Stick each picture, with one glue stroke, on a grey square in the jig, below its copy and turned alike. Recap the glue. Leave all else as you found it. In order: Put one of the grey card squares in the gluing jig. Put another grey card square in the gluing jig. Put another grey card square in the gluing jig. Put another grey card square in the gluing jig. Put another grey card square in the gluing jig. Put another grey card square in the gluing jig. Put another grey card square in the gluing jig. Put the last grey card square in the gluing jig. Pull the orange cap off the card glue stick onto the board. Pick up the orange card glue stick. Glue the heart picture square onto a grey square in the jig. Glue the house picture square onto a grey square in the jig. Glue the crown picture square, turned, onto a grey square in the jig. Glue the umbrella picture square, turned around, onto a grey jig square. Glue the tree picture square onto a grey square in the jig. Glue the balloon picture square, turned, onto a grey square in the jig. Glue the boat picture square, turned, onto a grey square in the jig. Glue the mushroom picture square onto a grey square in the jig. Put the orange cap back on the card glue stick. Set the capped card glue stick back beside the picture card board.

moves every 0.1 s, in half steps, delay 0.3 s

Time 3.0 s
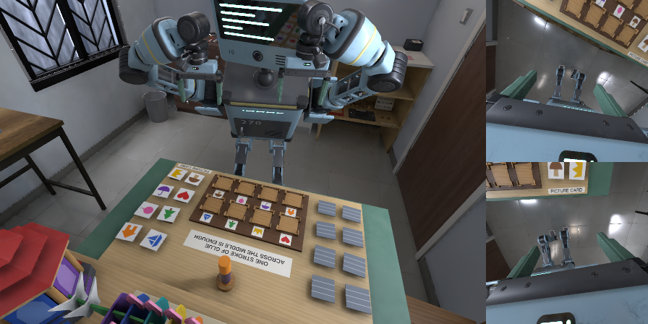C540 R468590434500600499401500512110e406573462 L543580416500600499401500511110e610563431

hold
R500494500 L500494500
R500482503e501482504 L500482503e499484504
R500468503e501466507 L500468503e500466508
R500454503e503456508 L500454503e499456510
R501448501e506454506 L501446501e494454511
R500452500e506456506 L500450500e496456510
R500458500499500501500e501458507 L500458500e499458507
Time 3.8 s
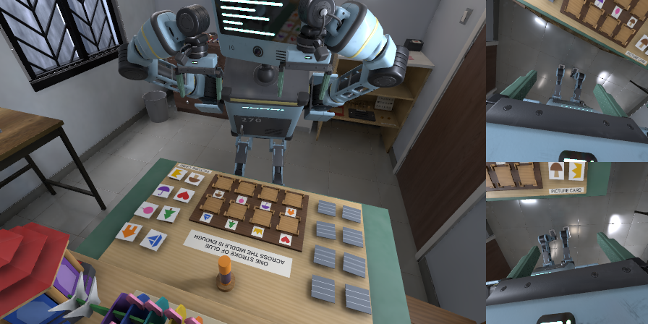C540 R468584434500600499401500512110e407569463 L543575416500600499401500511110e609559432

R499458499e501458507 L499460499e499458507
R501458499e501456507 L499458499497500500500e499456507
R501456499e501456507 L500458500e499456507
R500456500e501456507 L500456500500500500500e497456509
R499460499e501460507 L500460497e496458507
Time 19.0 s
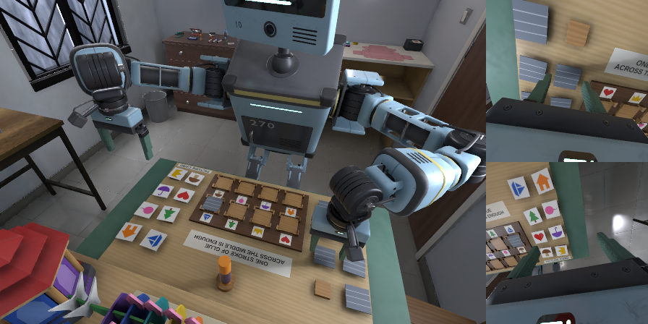C540 R426600376500600499405501530110e398570444 L553636326500600499405500531059e626582354

L500504500
hold
L500500500500500500489
hold
hold
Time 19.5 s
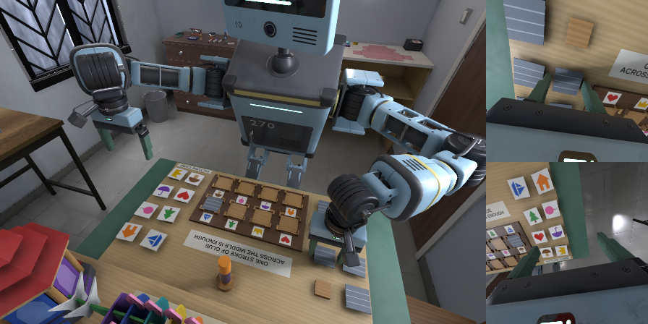C540 R426600376500600499405501530110e398570444 L553640326500600499405500531059e626584354

hold
hold
L500492500500500500497
L500484500
L496474501
L489468509
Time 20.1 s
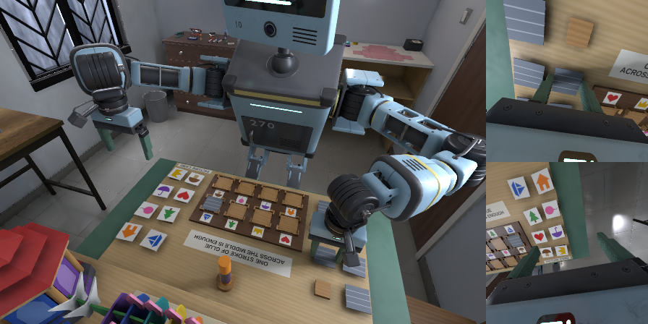C540 R426600376500600499405501530110e398570444 L553640326500600499405500531050e626584354

L468474530e479484493
L444488551e462486487
L427498565e450488485
L418500574
L417500575501498501500
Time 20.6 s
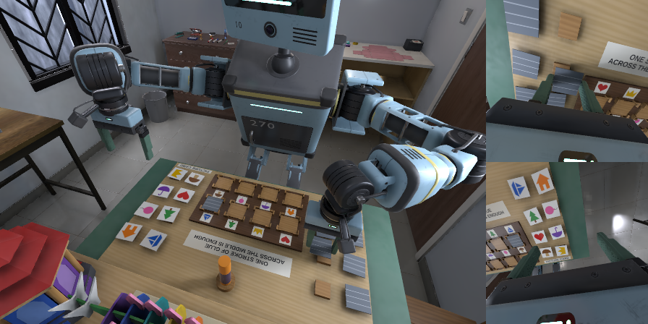C540 R427600376500600499405501530110e398570444 L550634328500600499405500531049e624581353

L417500575
L417500575e421492489
L418500574e417490493
L418498574e415492498
L418498574e410494503
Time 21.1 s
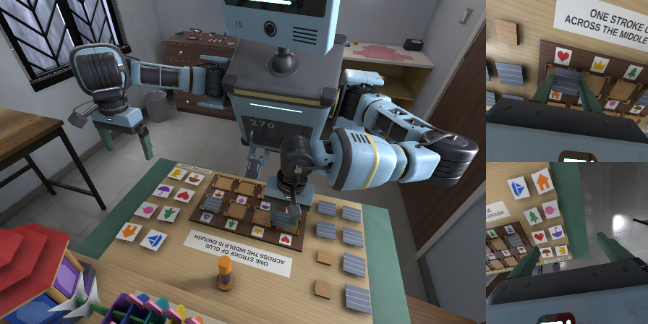C540 R426600376500600499405501530110e398570444 L527634350499600499405500531049e607579349

L417500575e404496509
L418500574e404498515
L418500574e407498520
L421500571500498500500e410498526
L431500561e422496527
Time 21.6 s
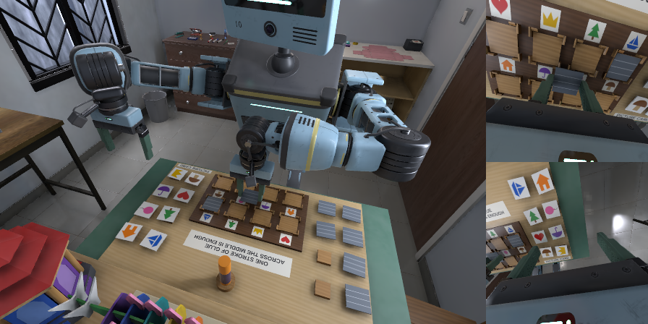C540 R426600376500600499405501530110e398570444 L508634369499600499405500531049e583577350

L445502550
L466500531
L482500516
hold
hold
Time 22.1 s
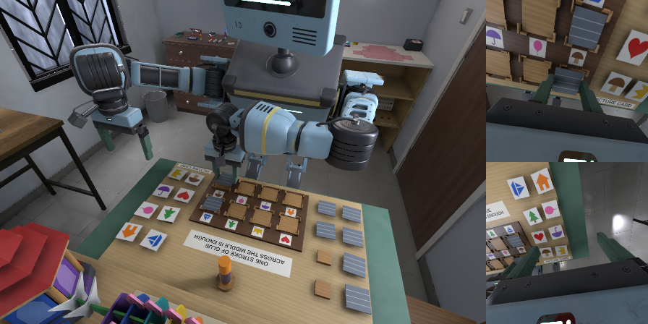C540 R426600376500600499405501530110e398570444 L488634388500600499404500530049e560576357

hold
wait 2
L500508500
L500518500
L500524500
L500524500
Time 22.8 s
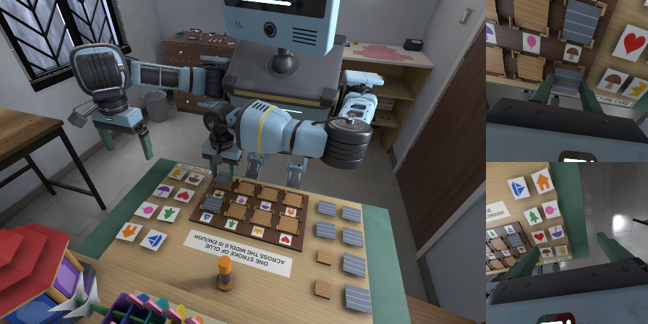C540 R426600376500600499405501530110e398570444 L487634389500600499405500530049e558577358

L500518500
L500510500500500500509
hold
hold
hold
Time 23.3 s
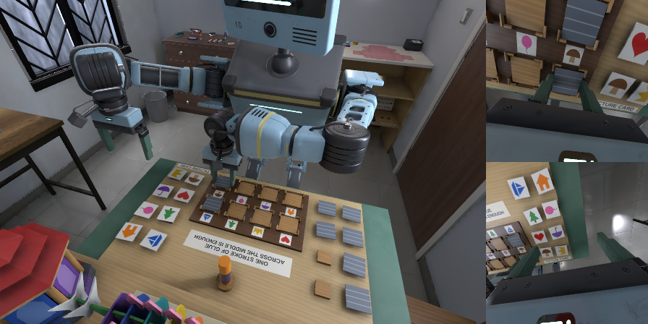C540 R426600376500600499405501530110e398570444 L487639389500600499405500530049e557580358

hold
L500494500
L501484499
L504472496
L513468493
L538478479
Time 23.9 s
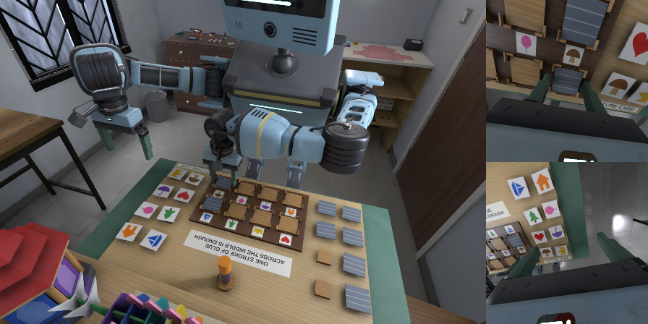C540 R426600376500600499405501530110e398570444 L487639389500600499405500530058e557580358

L566490461500498500500e573490471
L586498450500496500500e593494468
L594500447e600498473
L597502444500498500500e609500478
L597502444500496500500
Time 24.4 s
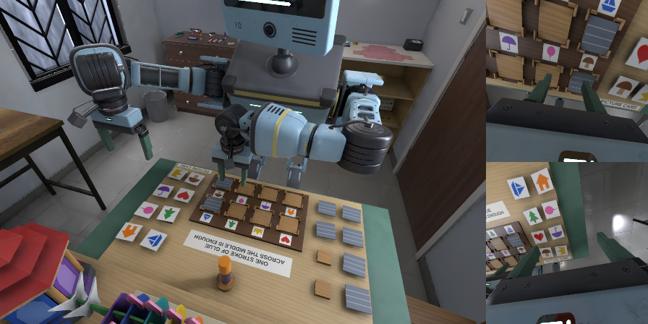C540 R426600376500600499405501530110e398570444 L494633384499600499404500529058e566576354

L597502444501496499500
L597502444
L597502444499498499500
L596502446499496499500e605500516
L594502444
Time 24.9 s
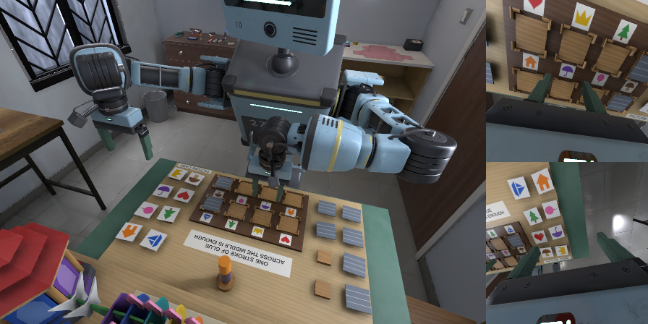C540 R426600376500600499405501530110e398570444 L522634367499600499403499526058e595577349

L594500444501496499500
L590502449
L580500453500498500500
L559502466
L537502480499498499500
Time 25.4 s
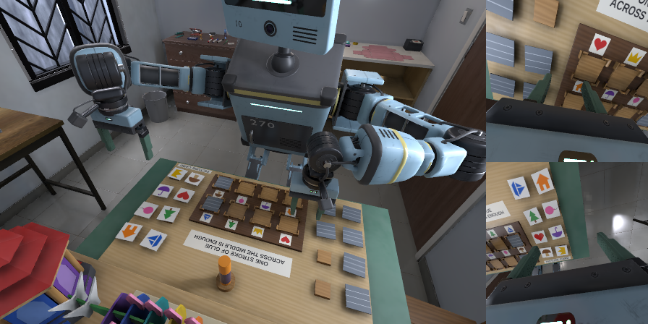C540 R426600376500600499405501530110e398570444 L548634352499600499403500523058e623579353

L517502489
hold
hold
L500500500
hold
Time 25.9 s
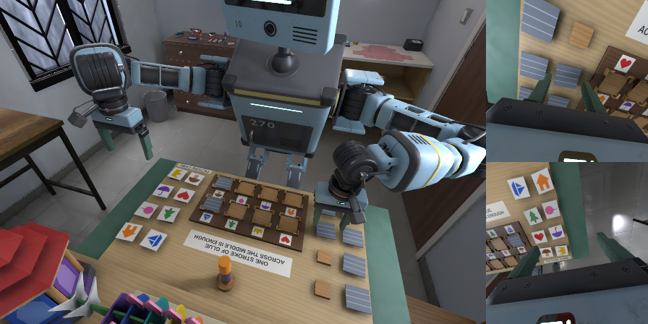C540 R426600376500600499405501530110e398570444 L559635344500600499402500522058e636581358

hold
L500508500
L499516501
L500524503
L500526503e503504500
Re500498503 L500520500500502500500
L500510500
hold
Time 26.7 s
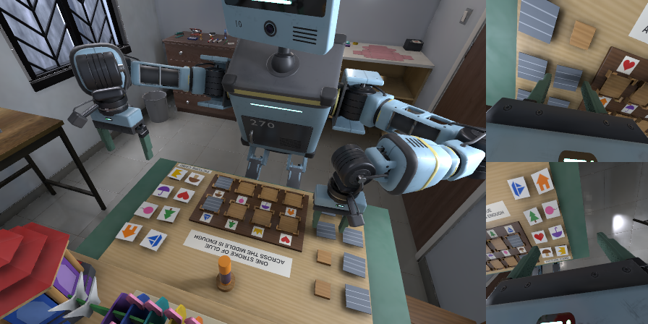C540 R426600376500600499405501530110e398570444 L559638345500600499402500522058e636583358

hold
hold
L499498499500500500489
hold
L500500500
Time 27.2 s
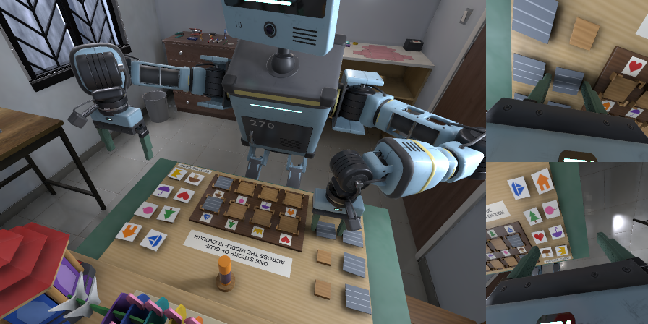C540 R426600376500600499405501530110e398569444 L559641345500600499403500523058e636582358

hold
L500496500
L500490500500500500497
L497480500
L493470501
L473470507
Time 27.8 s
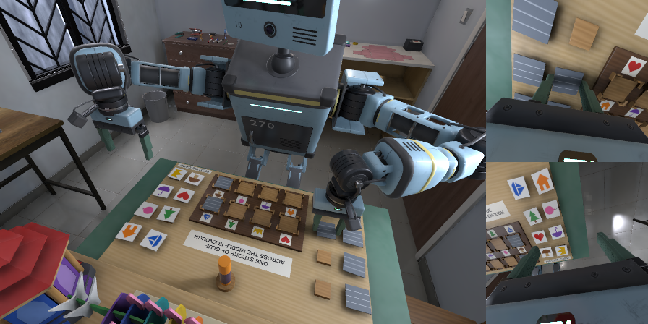C540 R426600376500600499405501530110e398569444 L559640345500600499403500523050e636582358

L441482514500502500500
L412494520
L398498523500504500500
L393500526e398492469
L393500526501504501500e394494477
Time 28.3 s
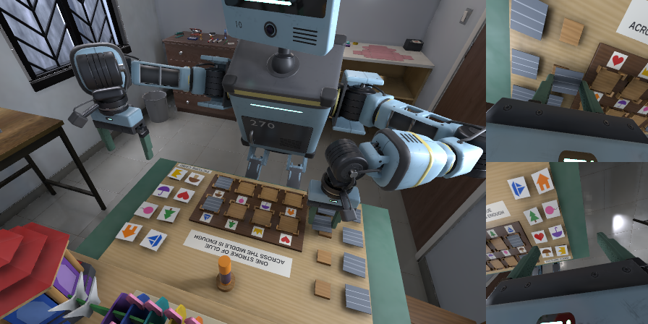C540 R427600376500600499405501530110e398569444 L553634346500600499403500524049e630580356

L391500525e392496484
L393500523500504500500e392494492
L394498525499504501500
L397500525499504501500
L411502522
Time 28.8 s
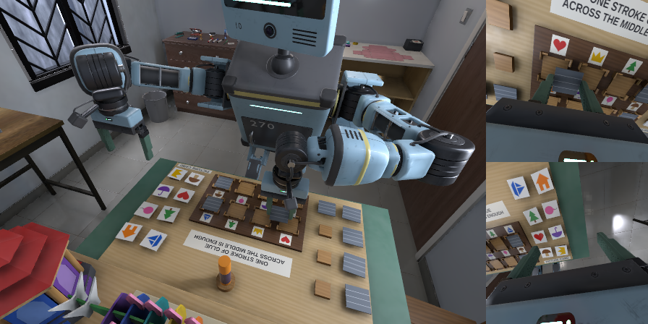C540 R426600376500600499405501530110e398570444 L525634354500600499404500526049e602578349

L434500516500502500500
L460500509
L483500503
L496502499
L500502500
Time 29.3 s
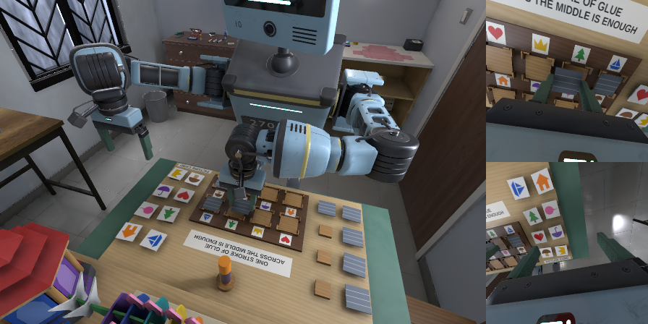C540 R426600376500600499405501530110e398569444 L500634360500600499404500529049e577579351

hold
hold
hold
hold
L500508500
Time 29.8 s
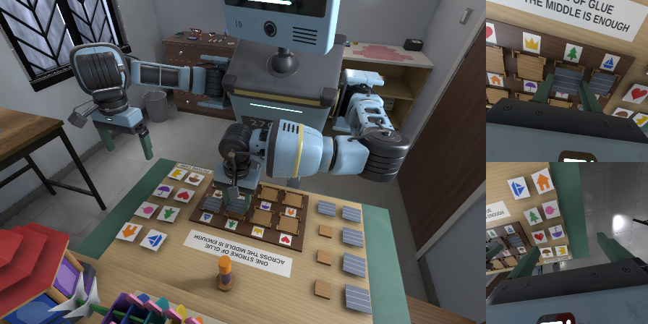C540 R426600376500600499405501530110e398569444 L498634361500600499404500529049e575579351

L500516500
L500522500
L499522499e504506499
L499518499e500500500
L500510500500500500509e500502500
hold
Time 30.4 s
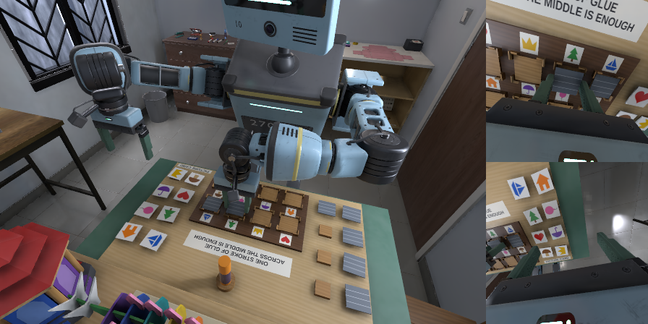C540 R426600376500600499405501530110e398569444 L498638361500600499404500529049e575580351

L500502500
hold
L500498500
L500492500
L500484500
L506474500
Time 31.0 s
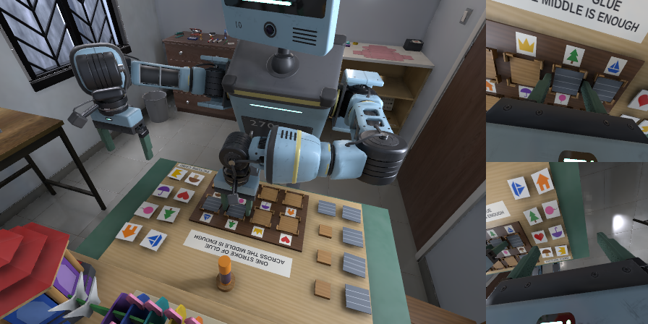C540 R426600376500600499405501530110e398569444 L498640360500600499404500529058e575581351

L516468501
L545476503
L575490504
L598500507e595496490
L608502508500502500500e606494495
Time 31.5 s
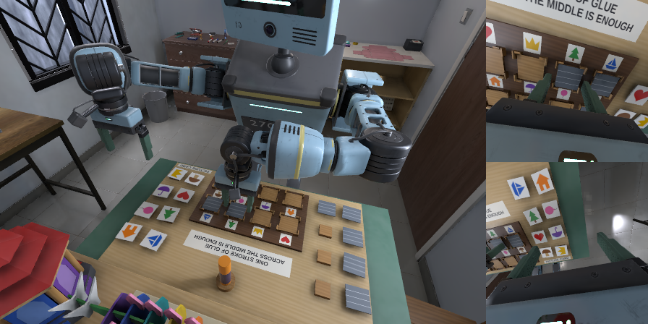C540 R426600376500600499405501530110e398569444 L499634361500600499404500529058e576579351

L610502508
L612504509
L610500508
L613502508
L610502508e613500536
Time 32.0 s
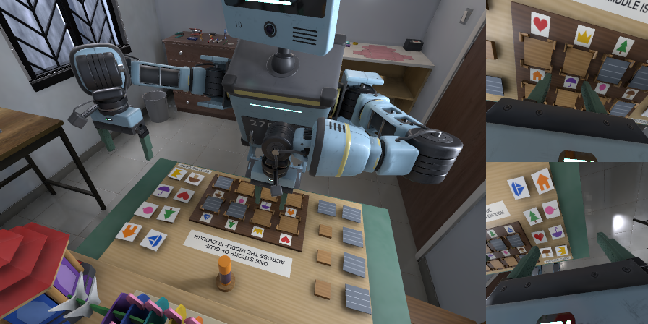C540 R426600376500600499405501530110e398569444 L524634362499600499405500530058e601578349

L606502509
L592502507
L574502505
L545502503
L523502500
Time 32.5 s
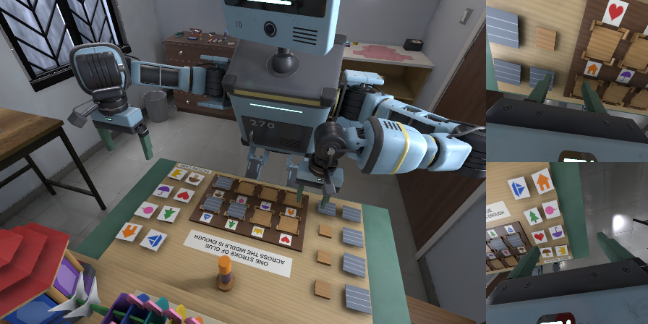C540 R426600376500600499405501530110e398569444 L554634363499600499405500530058e632579356

hold
hold
L500500500
hold
hold
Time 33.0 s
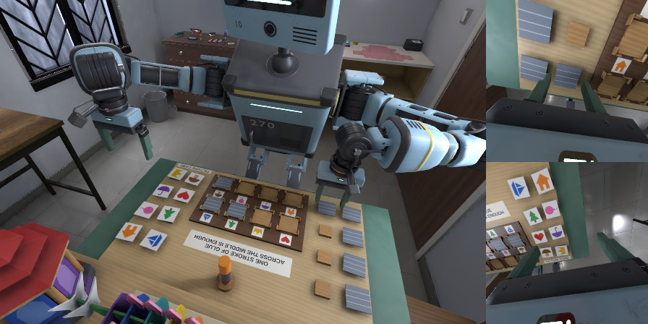C540 R426600376500600499405501530110e398569444 L565635364499600499405500530058e643581363

hold
L500508500
L499518501
L500524503
L500526500
L500520500
L500512500
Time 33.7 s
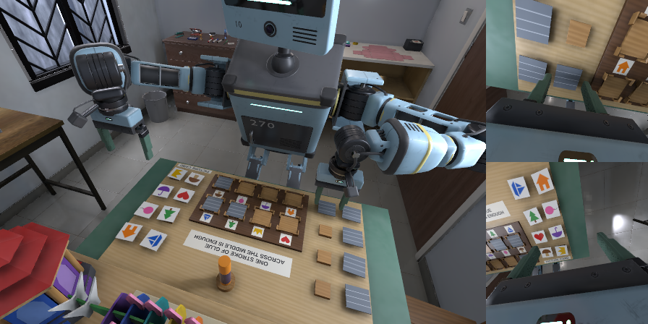C540 R426600376500600499405501530110e398569444 L565637364500600499405500530058e643582363

hold
hold
L500500500500502500489
hold
hold
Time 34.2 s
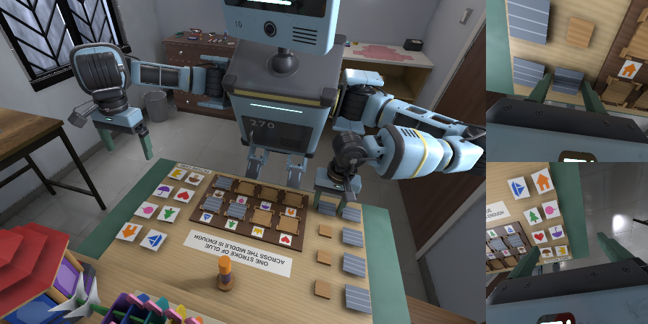C540 R426600376500600499405501530110e398569444 L565641364500600499405500530058e643584362

hold
L500498500
L500492500500500500497
L500484500
L496474501
L486468503
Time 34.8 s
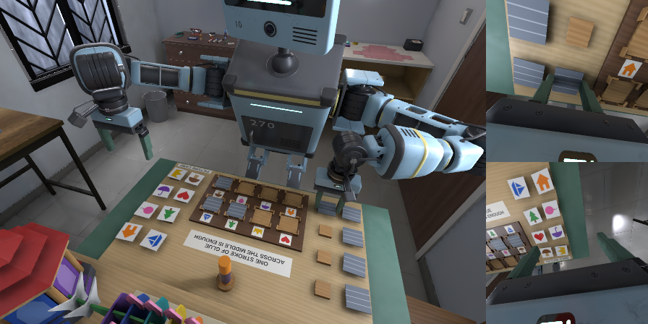C540 R426600376500600499405501530110e398569444 L565640364500600499405500531050e643584362

L458476512e456476473
L427488520500498500500
L404496529
L396500532
L394500530e380490462
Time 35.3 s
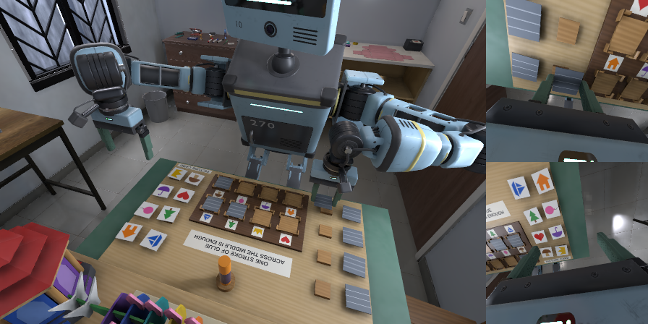C540 R427600376500600499405501530110e398569444 L559634366500600499405500531049e639580360

L394500530e380488474
L393500532e383490482
L394500533e384496492
L397500530e390496501
L404500529
